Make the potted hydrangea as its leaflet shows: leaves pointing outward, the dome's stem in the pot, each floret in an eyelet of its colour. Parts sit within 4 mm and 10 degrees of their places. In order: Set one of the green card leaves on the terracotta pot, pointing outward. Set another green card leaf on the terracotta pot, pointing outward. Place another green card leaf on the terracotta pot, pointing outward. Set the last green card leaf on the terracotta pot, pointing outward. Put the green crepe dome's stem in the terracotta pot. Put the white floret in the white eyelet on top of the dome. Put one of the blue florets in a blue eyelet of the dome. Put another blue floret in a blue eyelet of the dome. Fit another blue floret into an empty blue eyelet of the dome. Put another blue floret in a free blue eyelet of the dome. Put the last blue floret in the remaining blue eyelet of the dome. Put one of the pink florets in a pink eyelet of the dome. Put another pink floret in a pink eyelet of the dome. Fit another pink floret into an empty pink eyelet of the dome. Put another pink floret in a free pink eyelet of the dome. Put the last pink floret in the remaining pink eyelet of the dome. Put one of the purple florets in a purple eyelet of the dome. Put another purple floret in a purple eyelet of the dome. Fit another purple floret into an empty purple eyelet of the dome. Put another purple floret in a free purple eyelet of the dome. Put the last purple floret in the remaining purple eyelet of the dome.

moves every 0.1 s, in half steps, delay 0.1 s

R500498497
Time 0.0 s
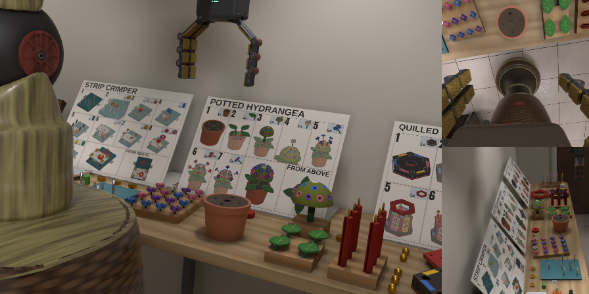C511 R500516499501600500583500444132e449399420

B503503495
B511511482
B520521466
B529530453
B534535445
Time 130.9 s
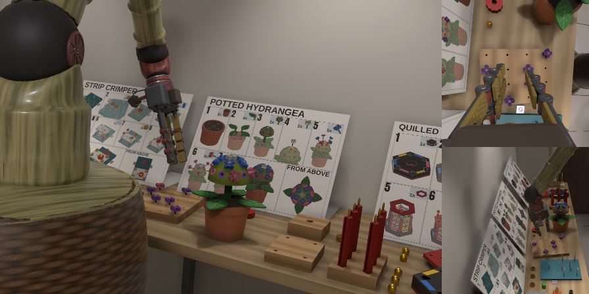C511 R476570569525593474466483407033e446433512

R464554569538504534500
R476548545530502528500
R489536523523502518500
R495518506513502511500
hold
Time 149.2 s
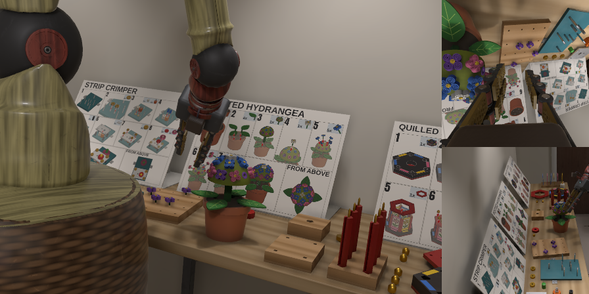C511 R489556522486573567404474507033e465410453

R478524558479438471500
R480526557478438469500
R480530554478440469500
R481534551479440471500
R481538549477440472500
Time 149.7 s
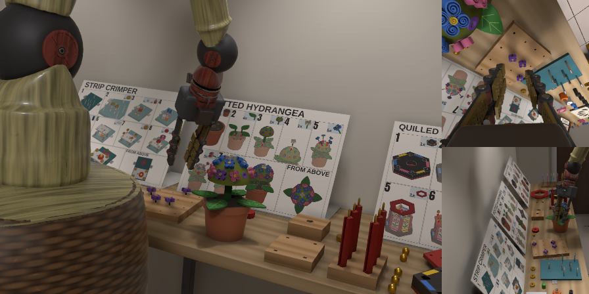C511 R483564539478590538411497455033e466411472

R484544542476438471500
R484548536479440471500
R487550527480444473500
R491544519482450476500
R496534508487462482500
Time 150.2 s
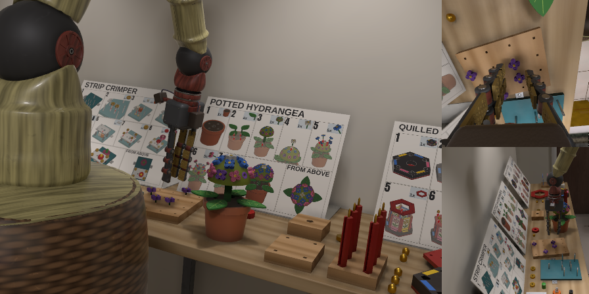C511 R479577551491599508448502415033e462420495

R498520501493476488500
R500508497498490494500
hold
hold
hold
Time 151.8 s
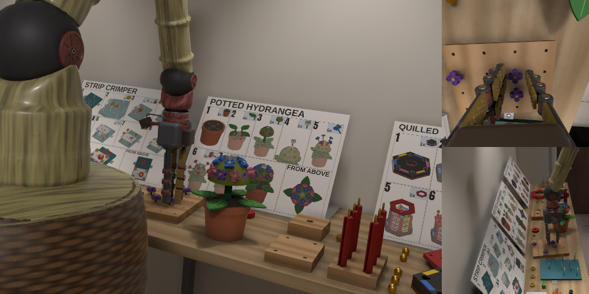C511 R478590552500600499466500406033e461428505

hold
hold
hold
hold
R499482498
R499464498501500502500
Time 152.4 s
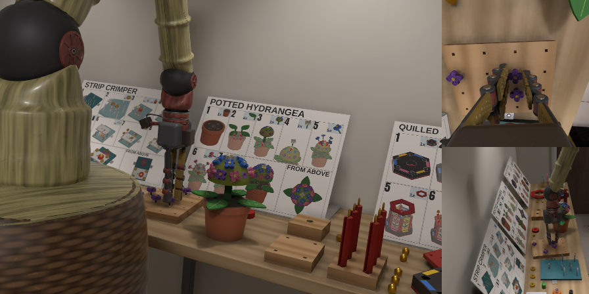C511 R478590552500600500466500406023e461428505

R500446500502508506500
R503434498501516514500
R511416492502528526500
R519402486503538535500
R530396473504542539500
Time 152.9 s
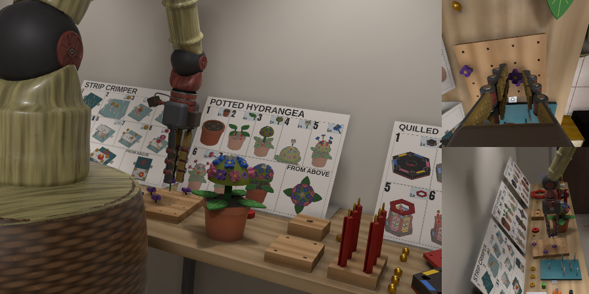C511 R479575552490599501456497410023e462420496

R540400463504544539500
R551412451501544539500
R559422442501542539500
R568438433502542540500
R573452427504542539500
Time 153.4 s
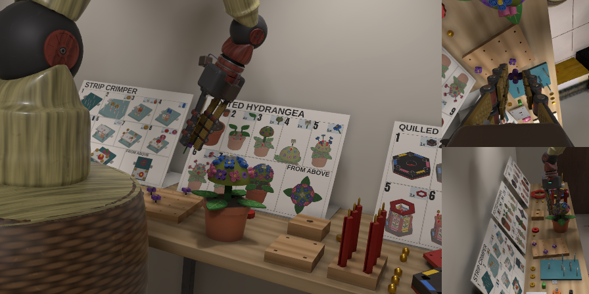C511 R491551542459590515428478434023e473412477

R577468422501542539500
R577480419501542539500
R576494417501542539500
R576504417503542538500
R576518417502542536500
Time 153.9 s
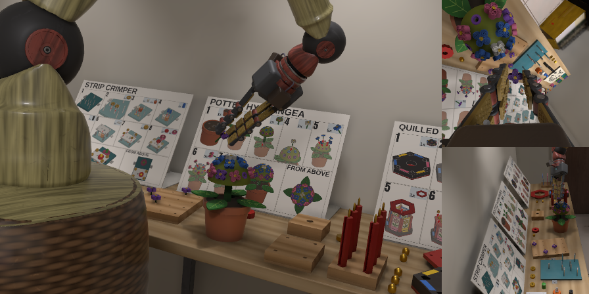C511 R511543522440571537420452463023e492416462

R571532421502542536500
R556548434500538534500
R539558452502534530500
R515552479501524522500
R493536500500514510500
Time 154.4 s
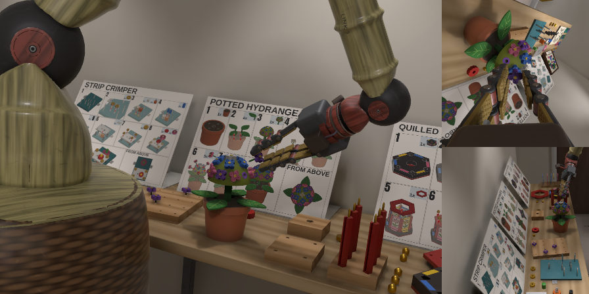C511 R529553503438550561431428489023e514432448

R486516508
hold
hold
R500498497498500501500
R500498500
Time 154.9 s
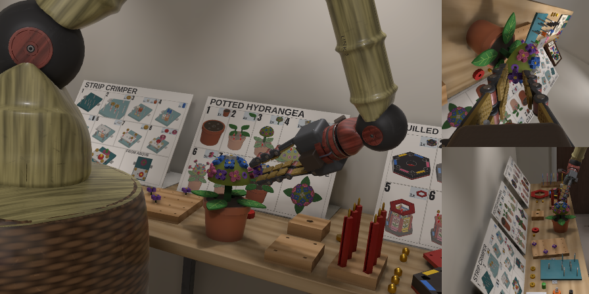C511 R528558504440547565434425493023e518435448

hold
hold
hold
R496496501
R494496502
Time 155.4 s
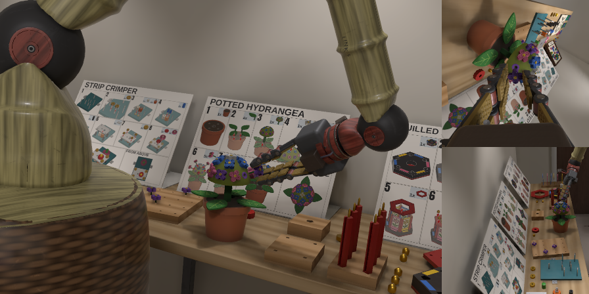C511 R528559504440547565435425494023e518436448

hold
hold
hold
R492502503502500499500
R489506508
R485506511
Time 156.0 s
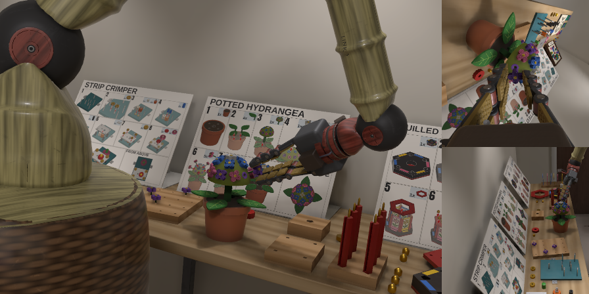C511 R527559504440547565434425493023e518436448

R484506512
R484506512
R484506512
R484506512
R485506511
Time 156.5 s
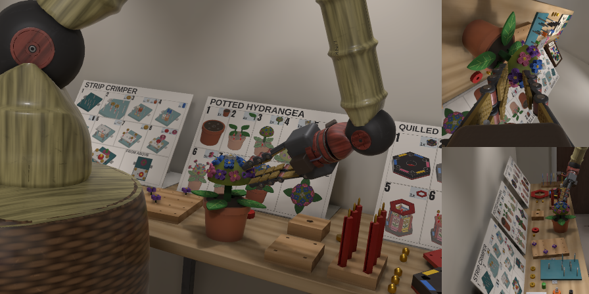C511 R524561507440546565434425493023e518437451

R490502507
hold
hold
R497496500500500500506
hold
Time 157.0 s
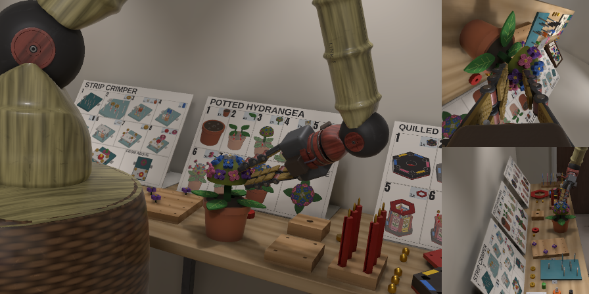C511 R522563509440546565434425493023e518437452

hold
R498498501
hold
hold
R499494498502498499504
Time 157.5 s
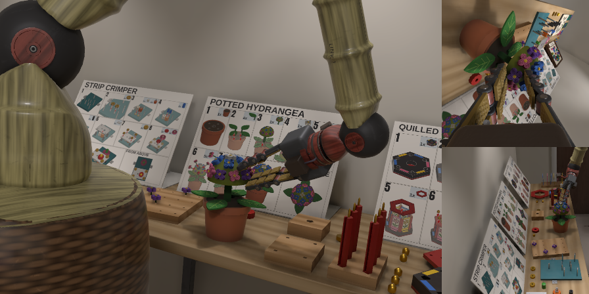C511 R522563509440546565434425493029e518437452

R504482495499496496500
R509466491497490490500
R507438502495478479500
R497420522492466469500
R477432557489460461500
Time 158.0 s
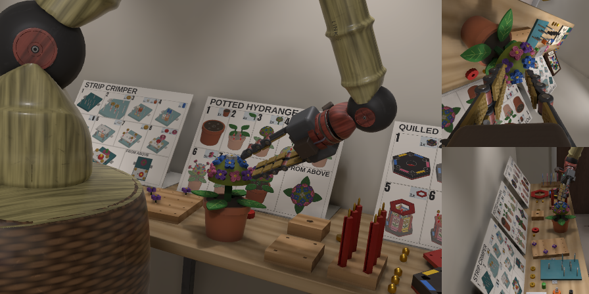C511 R524553509438555557428432487033e512431452

R457460586489456458500
R449488599489456458500
R447508601489456458500
R446524596490456460500
R446530592492456459500
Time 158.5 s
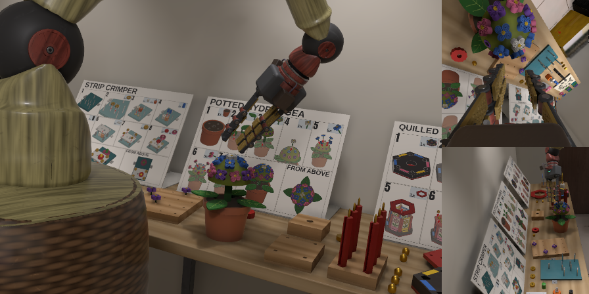C511 R513548533448582525418460460033e491418469

R446538589491456457500
R447542586491456457500
R445548585491456457500
R449552582491456457500
R451558578491456457500
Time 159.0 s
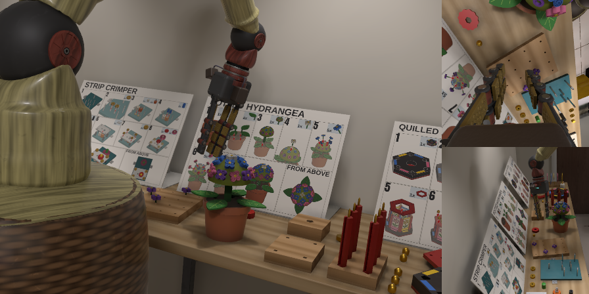C511 R498561558479598500431486429033e474420490

R453564574492458459500
R456568565493458460500
R463568552493462463500
R475558531493470470500
R487544512497480480500
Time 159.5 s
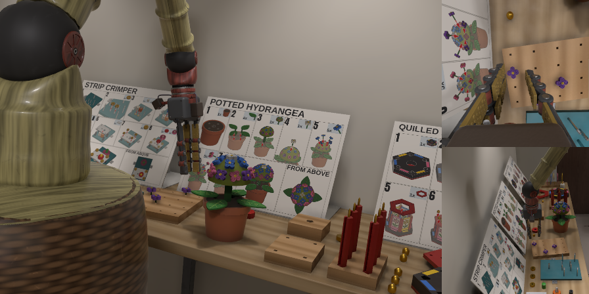C511 R486579576517598491460499409033e457432511

R498522501500490490500
hold
hold
hold
R499498496
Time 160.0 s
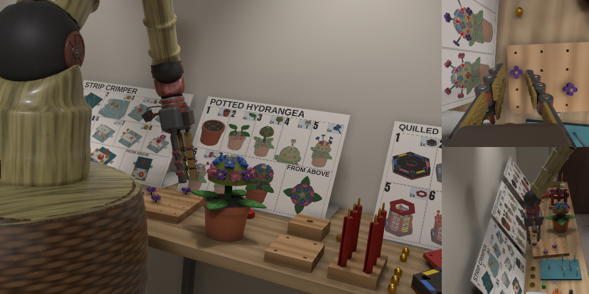C511 R485583578524597492466500406033e453437516

hold
R501498494
R504498492
hold
R501496494
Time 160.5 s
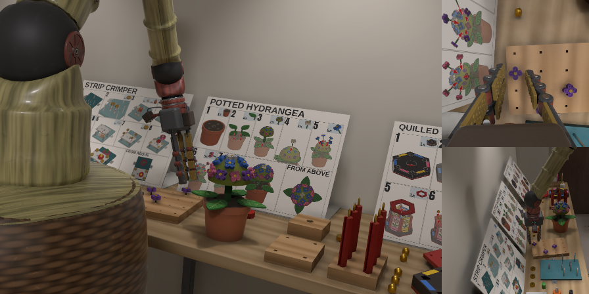C511 R485584577524597491466500406033e453437516

hold
hold
R500510497
R500524497499498498500
R500528497
R500520500
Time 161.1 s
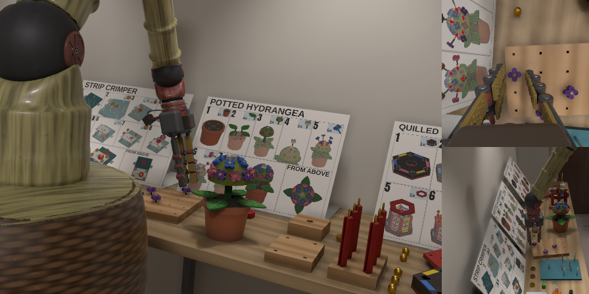C511 R485587576524597491466500406033e454439517

R499508498
R499500496
hold
R499496496501500502488
hold
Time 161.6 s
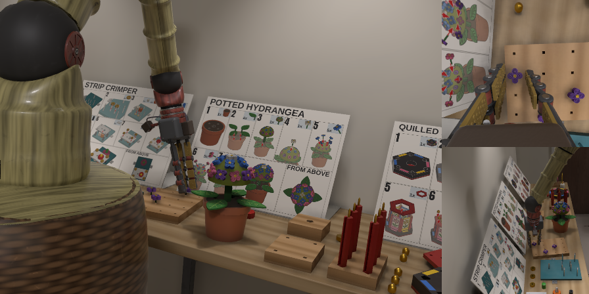C511 R485590577525596491467500406033e454441518

hold
hold
hold
hold
hold
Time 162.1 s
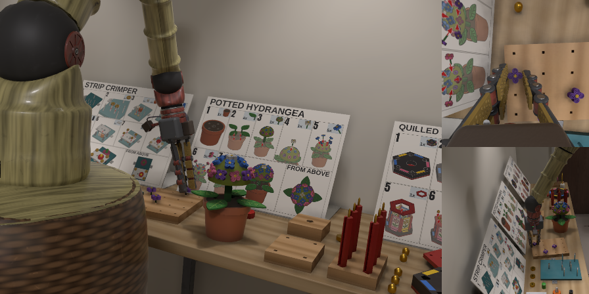C511 R485590577524597491467500406023e454441518

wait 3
R500496500
hold
hold
R500480497
R502464496
R507450492499496506500
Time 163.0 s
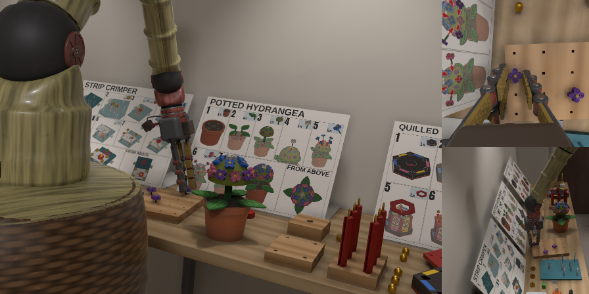C511 R485589577524597491467500406023e454440518

R517446485496492515500
R536440471494486529500
R557440453491482539500
R570442444490480544500
R576448437489480545500
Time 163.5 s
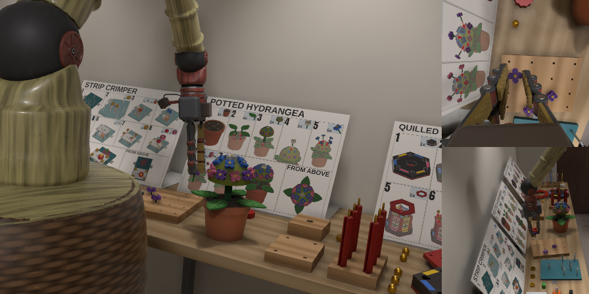C511 R495573570503599488479489403023e467431507

R577452436490478547500
R575456433490478547500
R575460430489478545500
R578464428489478545500
R579466425490478547500
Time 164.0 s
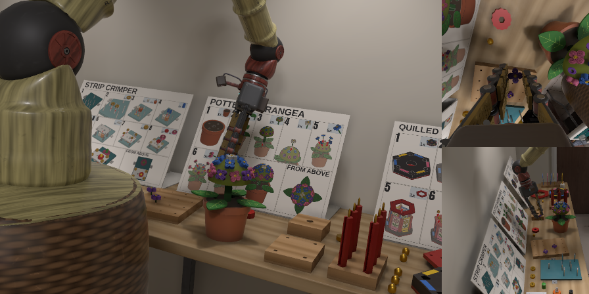C511 R513563555470593477504477403023e485435502

R574470421490478547500
R563476420489478543500
R548484423488480538500
R517496443492486526500
R491508464495492514500
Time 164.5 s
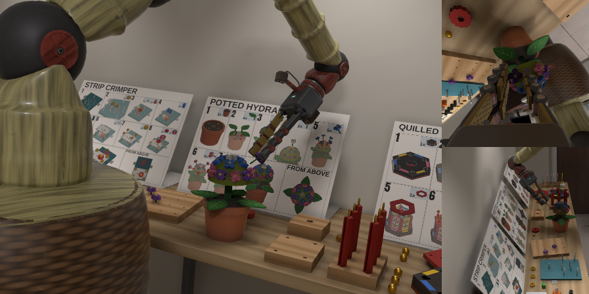C511 R532556535442572461532476408023e506452499

R486506481498496507500
hold
hold
hold
hold
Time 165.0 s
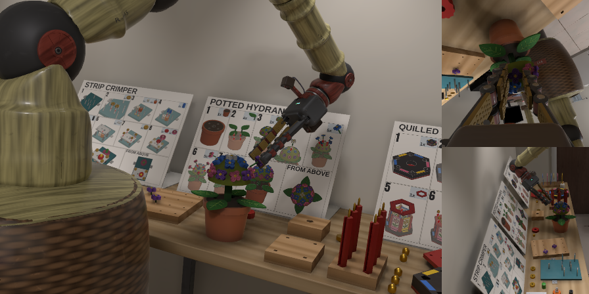C511 R531557531439567458537477410023e508455499

hold
R492500493499500498500
R489504491497498500500
R485506489
R483506487
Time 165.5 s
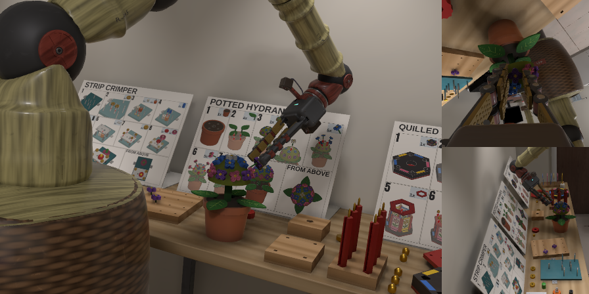C511 R530558530439567457537476410023e507454499

R483504487
R485504489
R491502491
hold
hold
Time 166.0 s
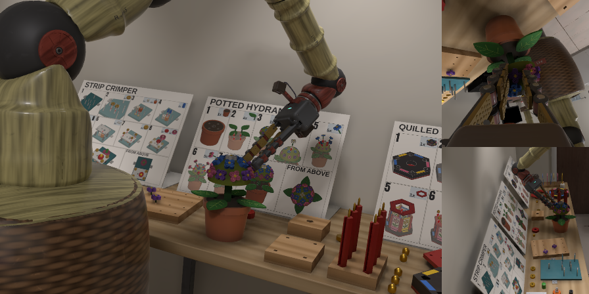C511 R526560528439566456538475411023e506453499

hold
R498496497
R498496497500500500506
hold
hold
hold
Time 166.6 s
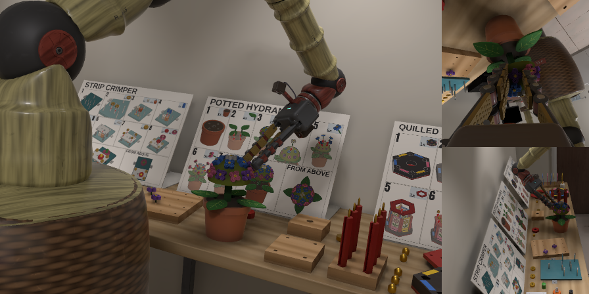C511 R526560528439566456538475411023e506453499

hold
hold
R504494499
R512490503
R514490509
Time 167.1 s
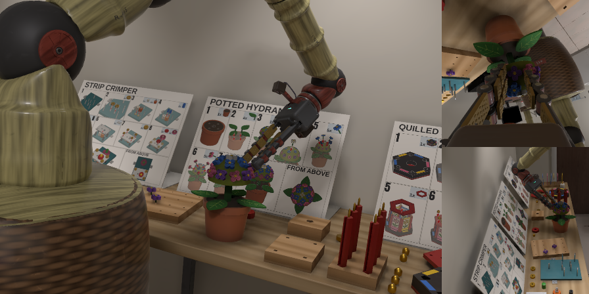C511 R526560528439566456538475411029e506453499

R508498514
R498506514
R493508515
R493504510
R493502500
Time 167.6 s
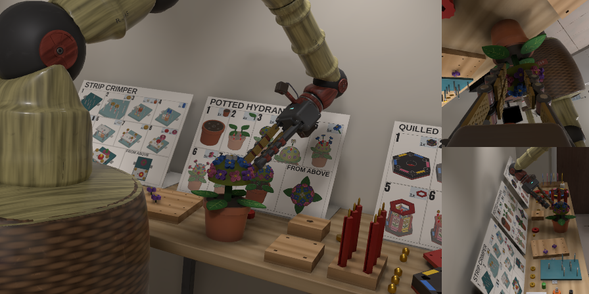C511 R528561532439566456538475411029e507456501

R492502493
R492500493
R492500493
R492500493
R494500495
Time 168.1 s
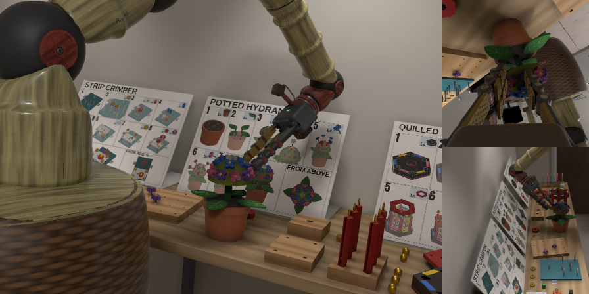C511 R526562532439566456538475411029e506456502

hold
hold
hold
hold
R512490503500502497504
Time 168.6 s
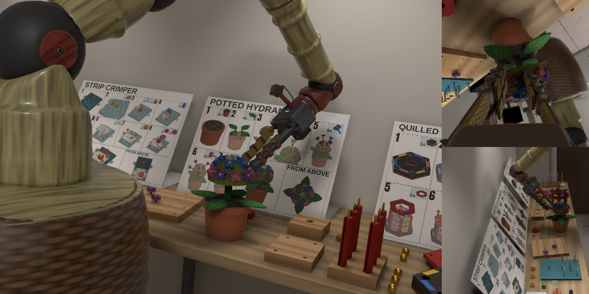C511 R525563532439566456538475411029e506456501

R519482516501506492500
R496482535504512482500
R461490548508518474500
R427502549511522467500
R407514539513526463500
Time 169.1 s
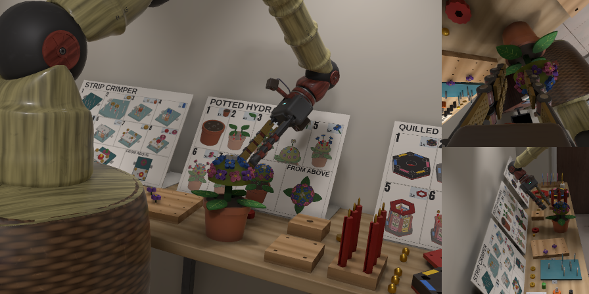C511 R524560539444574463527474407032e501450501

R399522532513526463500
R401524528511526465500
R402528525512526466500
R402532522512526466500
R403534519512526466500
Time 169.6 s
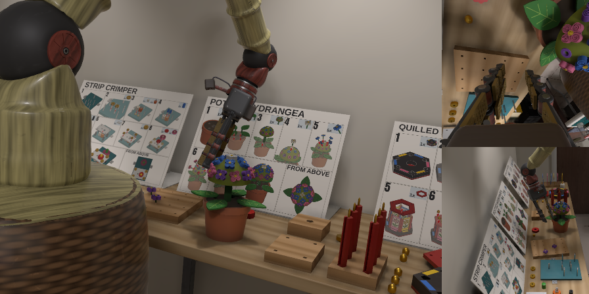C511 R497567549466592483496480402033e479430498

R405536520512524466500
R411540518511522467500
R423542514510520470500
R446538507509516479500
R470528502507512485500
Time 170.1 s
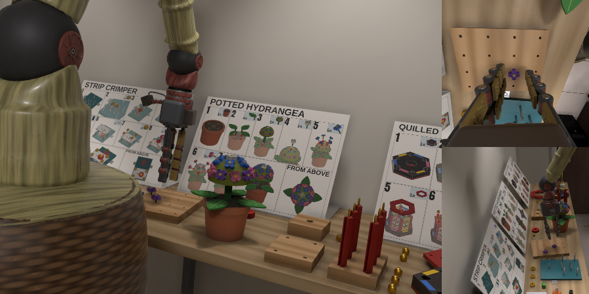C511 R473579554494600497471495404033e458424500

R490514500
hold
R500496497
hold
R498500497
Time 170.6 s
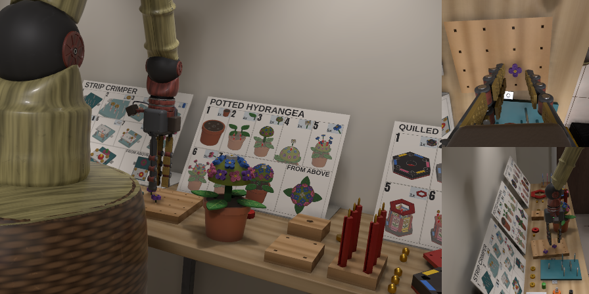C511 R469583555500600500466500406033e454425501

R500512497
R502524499
R502528499
R500522497
R499510496
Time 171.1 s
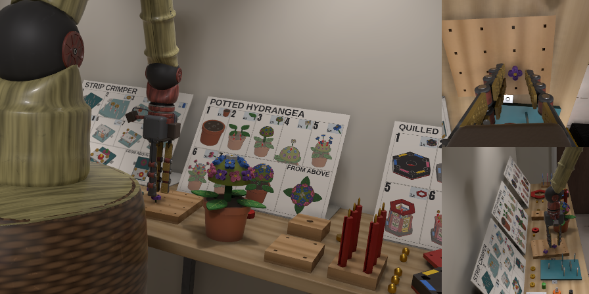C511 R469588555500600499466499406033e455428504

hold
R500496497
R500496497500498500488
hold
hold
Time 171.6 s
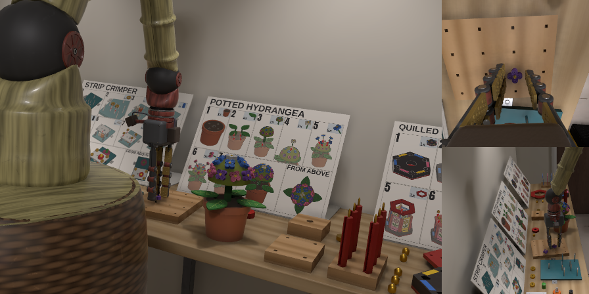C511 R469590555500600500467500406033e455429505

hold
hold
hold
hold
hold
R500482497
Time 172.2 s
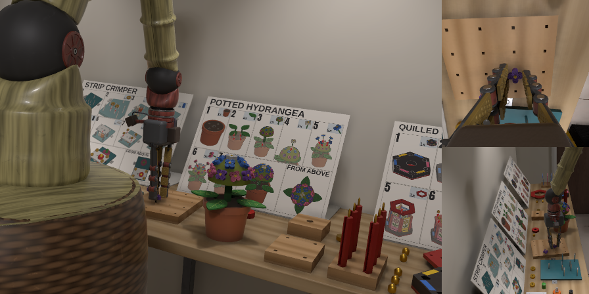C511 R469589555500600499467500406023e455429505

R502464499
R506450501491492504500
R513446498479482508500
R532440499465470513500
R549436496455460516500
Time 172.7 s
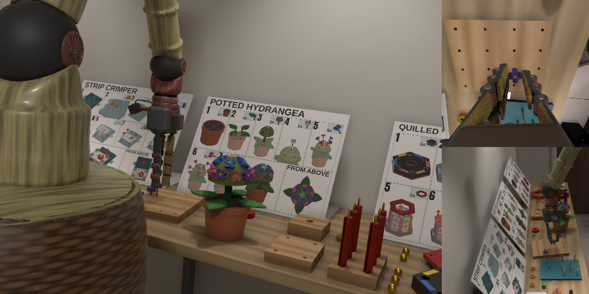C511 R470581555498600492473492404023e455426503

R561436492449454518500
R568442488444454519500
R571446485444454519500
R573452481446452517500
R574456476446452517500
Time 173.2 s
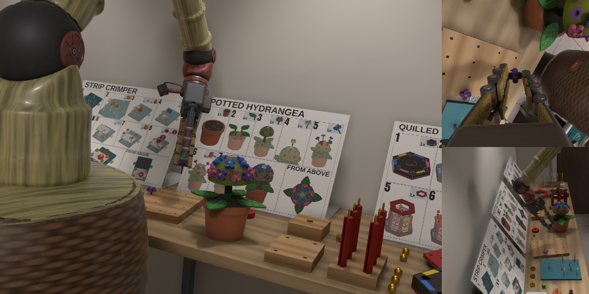C511 R486565554495585447515448416023e464438515

R572462470446454517500
R567474463447456516500
R559486459453460514500
R538498460467472509500
R518506464481484504500
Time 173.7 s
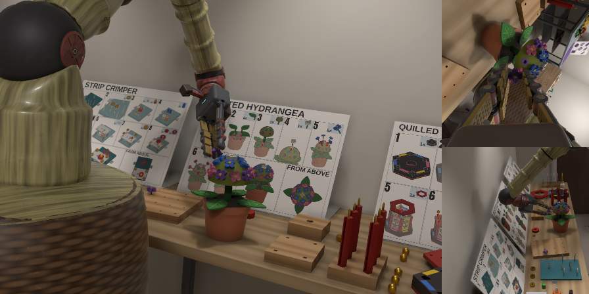C511 R505557547512553416552424460023e468456526

R505504476491492501500
R502500489
R500498497
hold
hold
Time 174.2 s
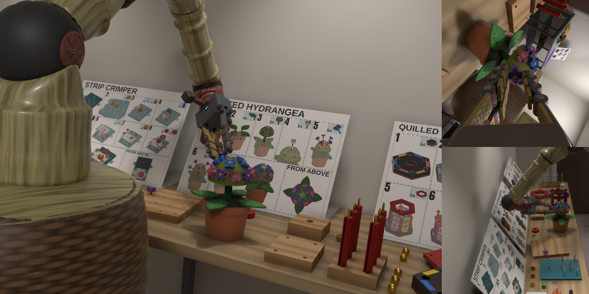C511 R507559542517546413556423471023e468459527

hold
R501500487502496499500
R501504482500494497500
R501506477
R502508476
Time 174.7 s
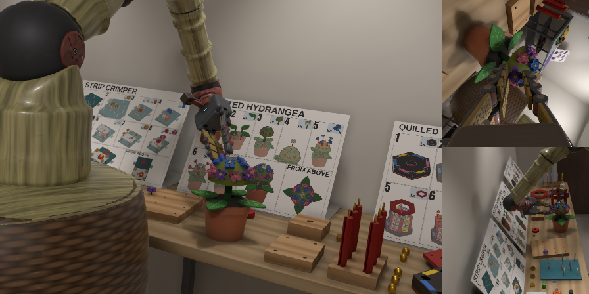C511 R507560541520546413556422472023e468458526

R505508476
R503506478
R501502484
hold
hold
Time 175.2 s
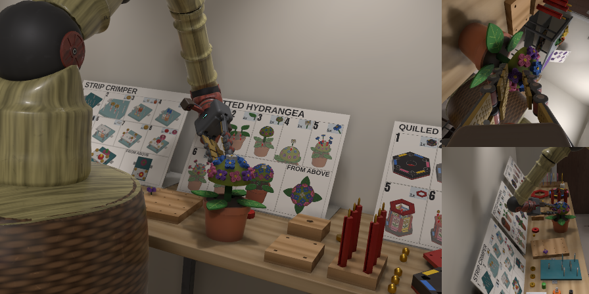C511 R508562536520545413556422472023e469457525

R500498497500500500506
hold
hold
hold
R499494498
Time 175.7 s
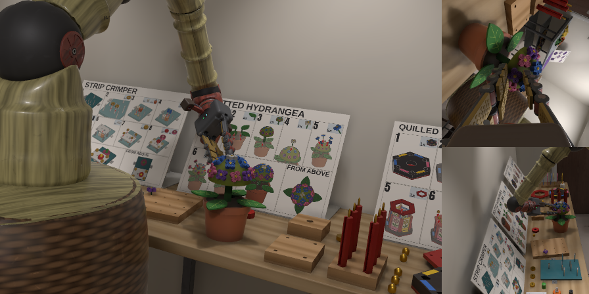C511 R508562536520545413556422472028e469457525

R499492506
R497490512
R493498510
R489506505
R487512502
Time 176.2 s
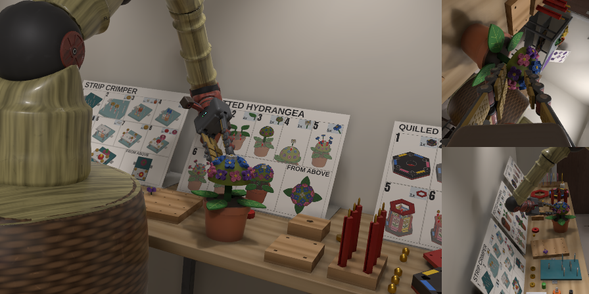C511 R508562538520545413556422472029e468457526

R488512501
R495508496
R500502493
R501500492
R501500492
